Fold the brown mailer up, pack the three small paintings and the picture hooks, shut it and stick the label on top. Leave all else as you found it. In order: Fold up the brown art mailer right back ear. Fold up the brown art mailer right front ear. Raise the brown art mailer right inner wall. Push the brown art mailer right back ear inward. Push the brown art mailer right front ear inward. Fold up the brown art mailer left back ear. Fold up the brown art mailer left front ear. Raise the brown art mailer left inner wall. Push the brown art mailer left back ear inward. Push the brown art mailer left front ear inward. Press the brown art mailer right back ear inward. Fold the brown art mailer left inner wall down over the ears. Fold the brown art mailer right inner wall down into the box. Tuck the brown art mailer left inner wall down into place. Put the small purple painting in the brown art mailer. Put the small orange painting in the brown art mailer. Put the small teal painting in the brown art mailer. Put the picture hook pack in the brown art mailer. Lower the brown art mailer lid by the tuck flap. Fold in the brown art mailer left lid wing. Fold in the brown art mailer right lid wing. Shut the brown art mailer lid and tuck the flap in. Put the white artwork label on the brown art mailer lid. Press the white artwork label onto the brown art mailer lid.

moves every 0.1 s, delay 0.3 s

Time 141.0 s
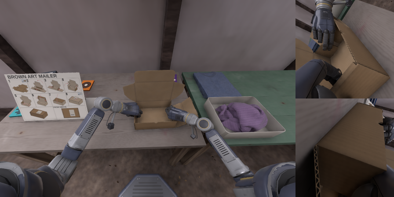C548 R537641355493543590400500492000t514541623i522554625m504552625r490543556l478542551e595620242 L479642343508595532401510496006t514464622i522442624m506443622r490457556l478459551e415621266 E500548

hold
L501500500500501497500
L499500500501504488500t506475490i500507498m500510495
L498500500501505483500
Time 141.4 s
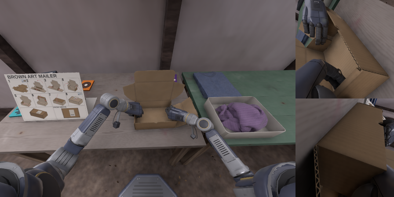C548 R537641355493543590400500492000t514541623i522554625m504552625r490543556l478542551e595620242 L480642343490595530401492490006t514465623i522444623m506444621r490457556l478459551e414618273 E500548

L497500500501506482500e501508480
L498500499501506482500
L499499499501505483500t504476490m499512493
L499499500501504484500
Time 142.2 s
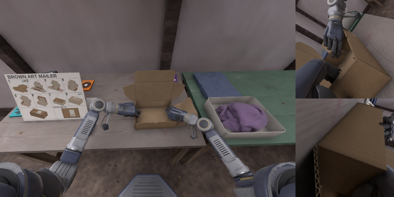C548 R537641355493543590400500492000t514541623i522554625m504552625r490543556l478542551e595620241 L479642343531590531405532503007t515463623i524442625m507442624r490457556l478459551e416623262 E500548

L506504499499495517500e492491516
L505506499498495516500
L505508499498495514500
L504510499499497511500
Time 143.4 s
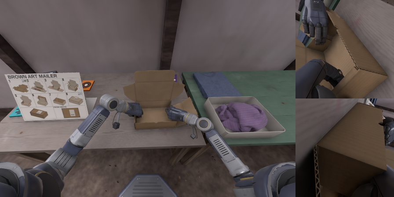C548 R537641355493543590400500492000t514541623i522554625m504552625r490543556l478542551e595620242 L480643343494595531400496491004t513464623i523445623m506445621r490457556l478459551e413618272 E500548

hold
hold
R502504499500500500500t502516494i499492497m501492496 L502500500500500499500t504478491i499507497m500506497
R503500498497501499500t500502500i500499500m500499500 L501500500500500498500t503483494i499505498m500505498
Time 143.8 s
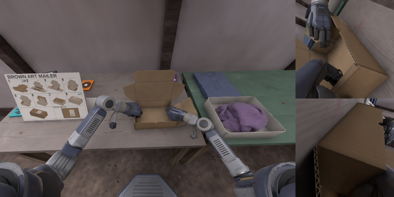C548 R537641355493543590400500492000t514541623i522554625m504552625r490543556l478542551e595620242 L480642343501595531400503494004t514464623i523445623m506445622r490457556l478459551e413619269 E500548

R502498498495500500500t500499500i500501500m500501500 Lt502486495i499503499m500503499
R500497499495500500500t500498500i500503500m499503500 L501502499t502488496i499502499m500502499
R500497500495500500500t500497499i500504499m499504499e508493509 L501505499500500499500t502490497m500502499
R499498499496500500500t500493500i500507500m499508500r500499502l500499501e507494508 L500508499t502491497i500502499
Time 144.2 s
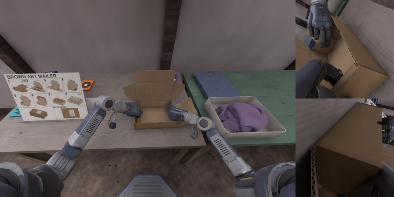C548 R538641354494547588400501493000t514539624i523554625m505553626r490543556l478542551e596618242 L479642342503595531400505494005t514464623i523444624m506444622r490457556l478459551e413620268 E500548

Rt501492500i500507500m501509500r500498504l500499504 L500512499t501492498i500501500m500501500
R500500500r501497505l500499503 L500516499t501492498
Ri501503500m502504500r500499506l501499505 L500518498498500501500t502492498m500500501
R500501501r500500503 L500520498498500502500i500499500
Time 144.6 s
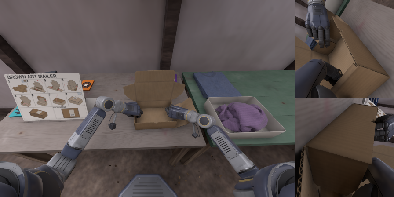C548 R538640354494553585400500493011t514534624i523560625m504559625r490542557l478541551e599616246 L480642343504595532400506494006t514465623i523444624m506444622r490457555l478459551e413620268 E500548

Rr500500502l500500503 L500521498
Rm501500500r500500502l500500502 L499522498497500501500
Lr500500502
Rr500500502
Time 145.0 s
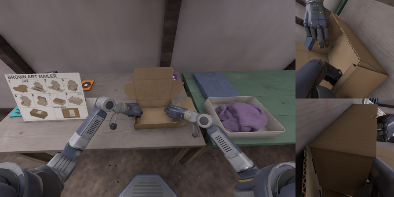C548 R538640355494553585400500493020t515530624i524564625m506564625r490541563l478540557e599616246 L480643344502594534400504494008t514466623i523444624m506443623r490457554l478459551e413620268 E500548

Rr500500502l501500501 Lt502491498
L500521497m500499500
L500517497496500500500
Rl500499501 L500512497496500501500
L500507497496500502500l500499500
L500503498497499502500
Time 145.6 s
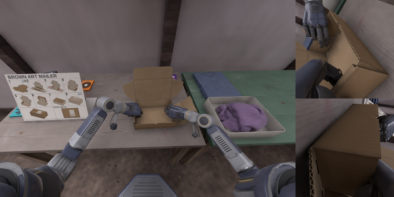C548 R538640355494553585400500493020t515529624i524564625m506564625r490540566l479540559e599616247 L479643344501594534400504494008t515466624i523443624m506443623r490457553l478459551e413620268 E500548

L500502498t502490497i500502500m500502500
hold
Li500504499m500503499
Lt502490497m500503499
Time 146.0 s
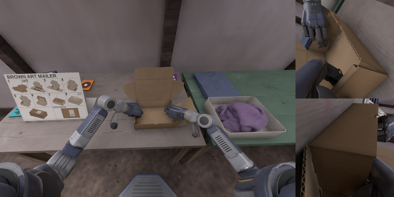C548 R538641354494553585400500493020t515529624i524564625m506564625r490540566l479539560e599616246 L480643343498595532400500493008t514465624i523442624m506442623r490457554l478458551e413619269 E500548

hold
hold
hold
R499501498
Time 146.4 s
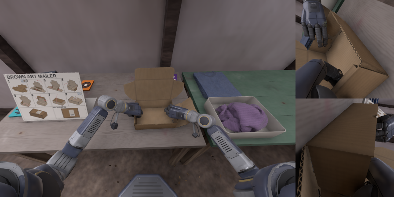C548 R538640354494553585400500493020t515529624i524564625m506564625r490540566l479539560e599616245 L480643343498595532400500493006t514465624i523444624m506443624r490457554l478458551e413619269 E500548

hold
R500500499
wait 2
R500499499496500500500
R500497500492500499500
R500493501488500499500
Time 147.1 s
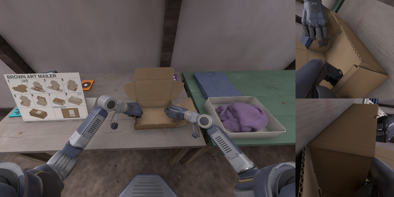C548 R538641354494553585400500493020t515529624i524564625m506564625r490540566l479539560e599616245 L480643343498595532400500493006t514465624i523444624m506444624r490457554l478458551e413619269 E500548

R501489500484500499500
R501481498481500499500
R501473496478500498500 Lt503490497
R502469495476500499500
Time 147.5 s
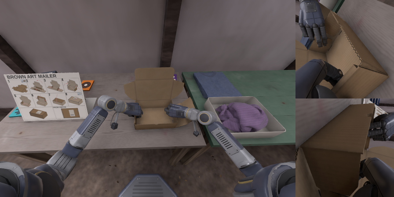C548 R538640354495562578400500493020t515529624i524564625m506564625r490540566l479539560e602613250 L480643343498595532400500493006t514465624i523444624m506444624r490457554l478458551e413619269 E500548

R505467496475500500500e511460541
R515464496474499502500e509461534
R526462495474498505500e506466525
R533462494475498507500e504471519
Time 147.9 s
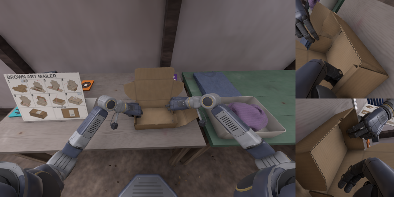C548 R539630352496584554400500493020t515529624i524564625m506564625r490540566l479539560e609600266 L480643343498595532400500493006t514465624i523444624m506444624r490457554l478458551e413619269 E500548

R537465495476498507500e502473517
R540478498481499505500e501480512
R542495501488499502500e501487506
R544512503494499499500e501493502
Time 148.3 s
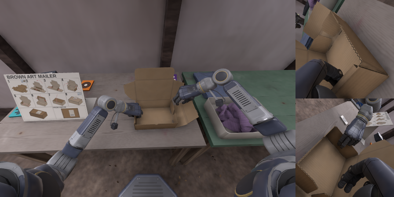C548 R549615348490598519401491492020t515529624i524564625m506564625r490540566l479539560e612585278 L480643342498595532400500493006t514465624i523444624m506444624r490457554l478458551e413619269 E500548

R545522504498500497500
R541526504500500496500 Lm500503499
R534528504501500496500
R520530502
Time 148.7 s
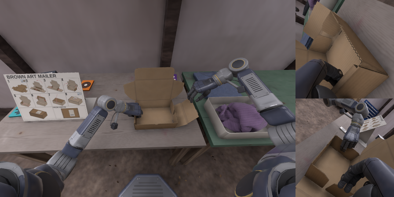C548 R567611348485599499401485493020t515529624i524564625m506564625r490540566l479539560e612578281 L480643342498595532400500493006t514465624i523444624m506444624r490457554l478458551e413619269 E500548

R507530500 Lt503489497
R499525499500500499500e497507500
R497518499
R498509500
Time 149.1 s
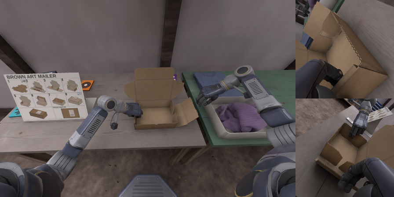C548 R581623350489599499401489493020t515529624i524564625m506564625r490540566l479539560e612581281 L479643342498595532400500493006t514465624i523444624m507444624r490457554l478458551e413619268 E500548

R499503499
hold
hold
hold
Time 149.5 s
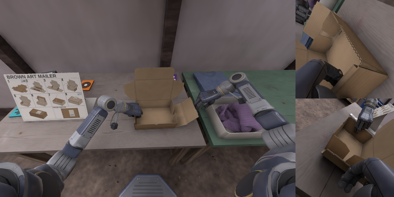C548 R581632350490599499401490493020t515529624i524564625m506564625r490540566l479539560e611584281 L479643342498595532400500493006t514465624i523444624m507444624r490457554l478458551e413619269 E500548

hold
hold
R499498500
Rt500500501
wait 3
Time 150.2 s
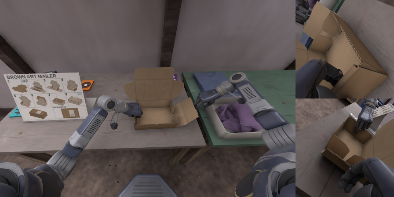C548 R581631350490599499401490493020t515529624i524564625m506564625r490540566l479539560e611584281 L479643342498595532400500493006t514465624i523444624m507444624r490457554l478458551e413619269 E500548

R494496497500501503500t500492499i500509500m500509500
R485491495500502506500t500488499i500512500m500512500
R471484495499501509500t500489500m500512500
R458480496499500511500m500509500e496508500
R451484497499500513500m500506500e493512501 Lt504489497
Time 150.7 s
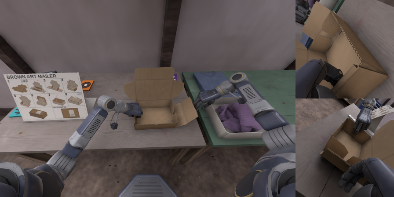C548 R579630349487599499401487494027t515526624i524568625m506568625r490540566l479539560e611584280 L479643342498595532400500493006t514465624i523444624m507444624r490457554l478458551e413619269 E500548

R451492497500500515500e489519501
R454500497500500516500e486523500
R458504497499500516500m499500500e485523500
R467502498499500516500e486520500
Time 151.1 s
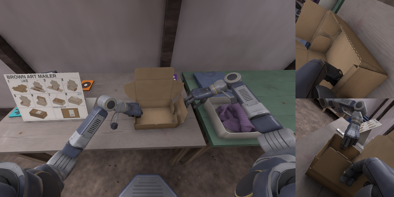C548 R561623348470595498405470495046t515517625i524576625m506579625r490540566l479539560e609588279 L479643342498595532400500493006t514465624i523444624m507444624r490457554l478458551e413619269 E500548

R477499498499500514500m500499501 Li499502500
R484504498500500509500
R487510498500500504500m501499501
R490514498
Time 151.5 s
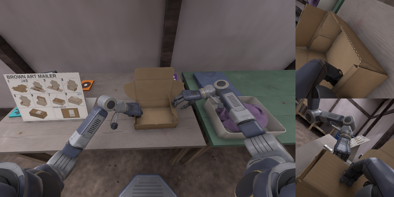C548 R544624347448585497415448495045t515517625i524576625m506578625r490540566l479539560e604598279 L480642342498595532400500493006t515465624i523444624m507444624r490457554l478458551e413619269 E500548

R493515499500500498500
R496514499500500494500
R498512499501500491500
R498510499501500490500m500498499
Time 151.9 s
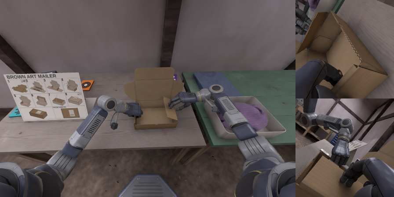C548 R539628347443582496418443496045t515517625i524576625m506578626r490540566l479539560e600602278 L480643342498595532400500493006t515465624i523444624m507444624r490457554l478458551e413619269 E500548

R498508499501500491500m500497499
Rm500496499
R500501499500500498500
Ri500500501m500496500
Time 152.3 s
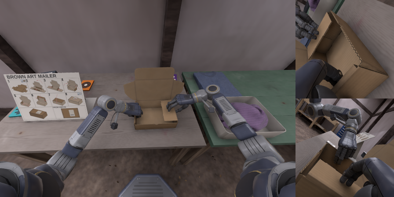C548 R538633347454589497412453495046t515517625i524576625m507579626r490540566l479539560e600602279 L480642342498595532400500493006t515465624i523444624m507444624r490457554l478458551e413619269 E500548

hold
hold
Rm500497499
hold
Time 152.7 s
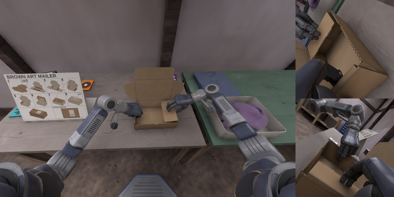C548 R538633347456590497410456495045t515517625i524576625m506577625r490540566l479539560e600601279 L480642342498595532400500493006t515465624i523444625m507444624r490457554l478458551e413619269 E500548

R499501499500500499500t500505500i500495500m500498500 Lt503490497
R498503499502500493500t500511500i500494500m500500501e504493501
R497505499505500487500i500493500
R497505498507501484500t501506499i499495499m500497499r500500499l500500499
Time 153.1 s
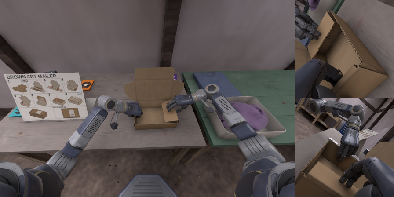C548 R538634347456590497410456495044t515517625i524576626m506575625r490540566l479539560e600601279 L480642342498595532400500493006t515465624i523444625m507444624r490457554l478458551e413619269 E500548

R497507498509501484500t500502499i499494498r500500498l500501498
R497508497510501484500t500505498i499491498m500493499
R497509497511502485500r500500498l501501498e508493496
R498509497510503486500t501506499i500496500e508494496
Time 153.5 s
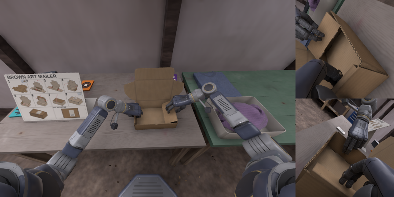C548 R538636347474596505404474493034t515524625i524572626m506574625r490540565l478539559e603599279 L480643343498595532400500493006t514465624i523444624m507444624r490457554l478458551e413620269 E500548

R498509497510503487500t501506499
R499509498509502489500t501507499m500498500r500500499l500500499
R500509498508502491500t501508499i500497500r500501498
R502508499505502493500t501509498i500496499m500497499l500500499
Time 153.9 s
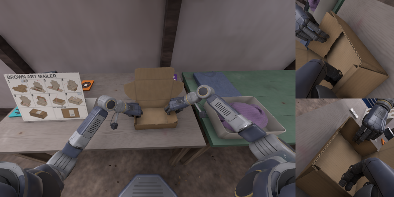C548 R538639346496598520400497494026t515526624i523566625m506568624r490540563l479540557e606596277 L480642343498595532400500493006t514465624i523444624m507444624r490457554l478458551e413619269 E500548

R504507500503501496500t501510498i500495499l500500499
Ri500494499m500497499r500500499l500500499
Rt502509498r500500499l500500499
Rt502509498i499493499m500497499r500500498l500500499
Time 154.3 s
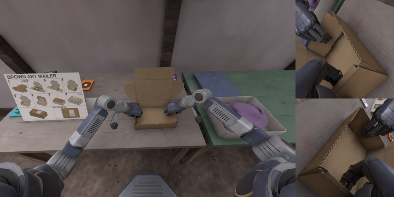C548 R538641346507595530400508497023t514528624i523566625m506566624r490541562l479540556e608595276 L480642343498595532400500493006t514465624i523444625m507444624r490457554l478458551e413619269 E500548

Rt502512497i499491499m499495499l500501498
Rt502513496i499491498m499495498r500501498
Rt502515496i499490498m500494498
Rt503516495r500501498l500500498
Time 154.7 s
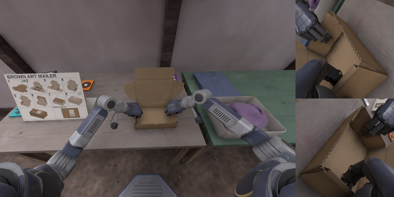C548 R539642347508595531400510497019t514531623i523565625m506565624r490541560l478540555e608595275 L480642343498595532400500493006t514465624i523444625m507444624r490457554l478458551e413619269 E500548

Rt502512497i499493498m500496499r499501498l500501498
Rt502515496i499491498m500495499
Rt503519494i498489497m499493498
R502503501t503521493i498487496m499492497l501500500
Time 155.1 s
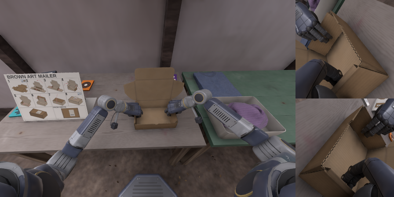C548 R539642347508595531401510497017t514532623i524563625m506563623r490542558l478541553e608595275 L480642343498595532400500493006t514465624i523444625m507444624r490457554l478458551e413619269 E500548

Rt503522492m499491496
R502503501t504522492i498486495m500490496
Rt504523492i498485495
R502503501500500501500t504523491m500489495
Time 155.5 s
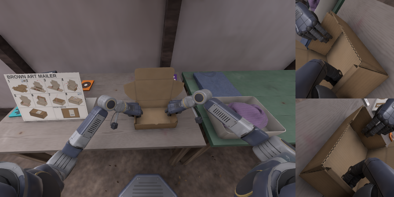C548 R539642347508595531401510497015t514533623i523563625m506562624r490543557l478542552e608595275 L480642343498595532400500493006t514465624i523444625m507444624r490457554l478458551e413619269 E500548

R503502501500499506500
R504502500499497511500t504524490i498484494m499488494r500500499l500500499
R504501500499495514500
R504501501499494517500t504522492i498483494
